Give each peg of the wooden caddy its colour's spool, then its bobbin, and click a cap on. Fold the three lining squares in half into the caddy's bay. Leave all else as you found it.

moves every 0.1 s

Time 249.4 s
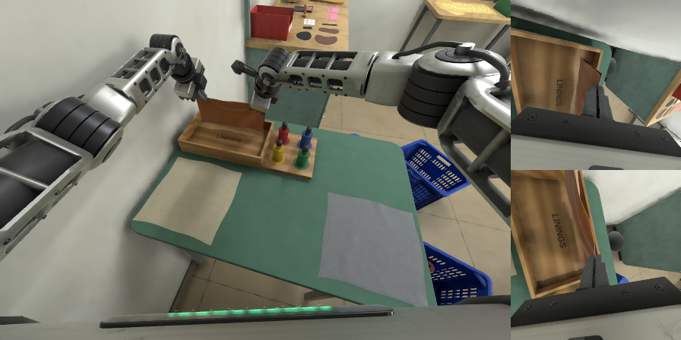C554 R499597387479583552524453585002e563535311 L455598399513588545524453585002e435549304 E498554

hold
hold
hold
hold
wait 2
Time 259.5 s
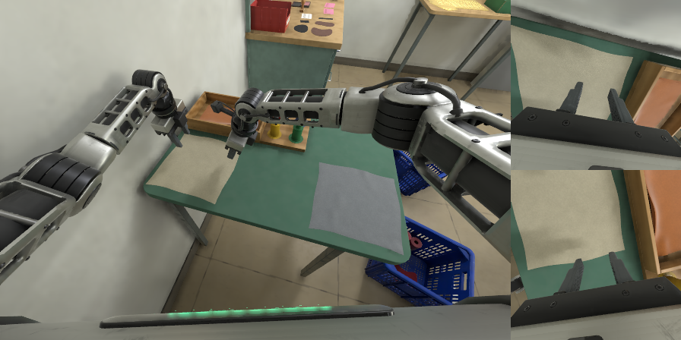C554 R480618356471593521528488595047e556545310 L436618369504599512528488595047e421566292 E498554

R482515486493500502500 L481516488493500502500
R486518487494500502500 L485518488494500502500
R488520488495501502500 L489519489495500502500
R491519491497501502500 L492519491496500501500
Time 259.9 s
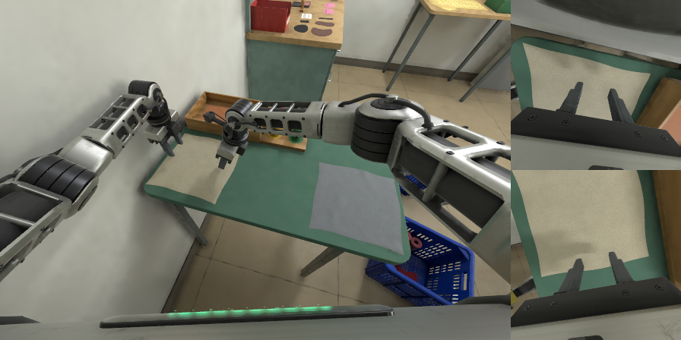C554 R473625351468594512529498596047e549551308 L429626364500600503529497596047e420566291 E498554

R494517494498500501500 L495517494497500500500
R498514498 L497515497
R499512499 L499512499
R500509500 L500509500
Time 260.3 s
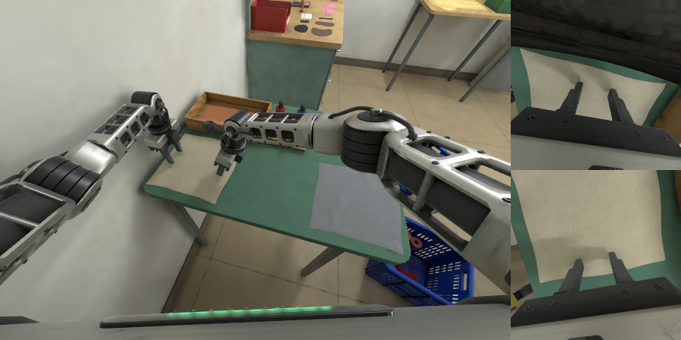C554 R472632349467594510529500596047e546555306 L428632362501600500529500596047e421567291 E498554

R500506500 L500506500500500501500
hold
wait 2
R500500500 L500501500
R500501500 L500502500
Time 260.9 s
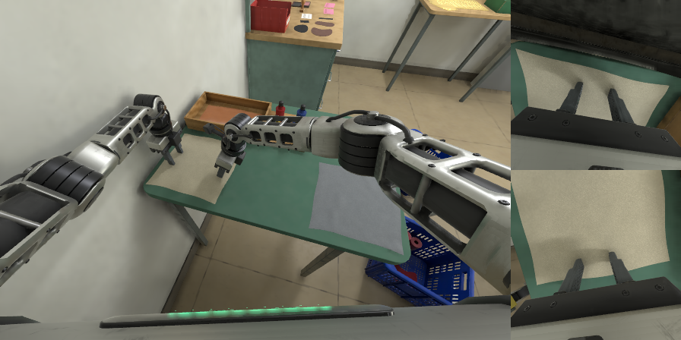C554 R472633349467594510529500596047e545556305 L428634362500600500529500596047e422567291 E498554

R499502500 L500503500
R499502500
R499503500 L500504500
hold
hold
